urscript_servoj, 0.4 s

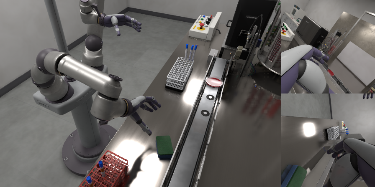R joints 4 40 55 34 70 -139, 652 -224 1006, 65 22 -73, -32 95 0, 106, tips 17 -11 136, 28 114 138, 5 114 138, -17 114 134. L joints -66 -7 134 87 -80 4, 351 122 1184, 88 -40 -26, -44 -89 -10, 106, tips 17 12 136, 28 -115 137, 6 -116 138, -18 -116 134. Camera 861 -713 1624, -35 66 -67, 88 47 1
servoj([0.0722, 0.6937, 0.9566, 0.5931, 1.2158, -2.4307]) # right
rq_move(0) # right
set_thumb([0.017, -0.011, 0.136]) # right
set_index([0.028, 0.114, 0.138]) # right
set_middle([0.005, 0.114, 0.138]) # right
set_ring([-0.017, 0.114, 0.134]) # right
servoj([-1.1451, -0.1269, 2.3440, 1.5267, -1.3990, 0.0622]) # left
rq_move(0) # left
set_thumb([0.017, 0.012, 0.136]) # left
set_index([0.028, -0.115, 0.137]) # left
set_middle([0.006, -0.116, 0.138]) # left
set_ring([-0.018, -0.116, 0.134]) # left

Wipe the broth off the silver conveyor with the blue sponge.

halt
